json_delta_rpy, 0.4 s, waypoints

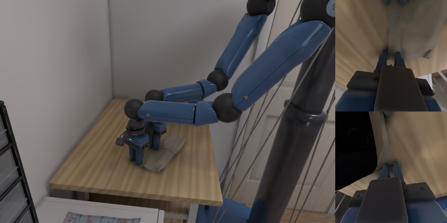R 499 20 13, -4 3 -100, 83 -55 -5, 16. L 564 123 13, -4 3 -100, -76 65 5, 24. Base. Camera 480 828 583, -3 -90 -44, -100 0 6

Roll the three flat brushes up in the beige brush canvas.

{"right": {"position": {"x": -2.5, "y": 0.9, "z": -3.3}, "rotation": {"roll": 0.2, "pitch": 0.4, "yaw": 0.0}, "grip": 0.11}, "left": {"position": {"x": -3.8, "y": 3.3, "z": -2.5}, "rotation": {"roll": 0.2, "pitch": 0.6, "yaw": 0.0}, "grip": 0.15}, "base": {"forward": -0.1, "left": 0.0, "turn_left": 0.0}}
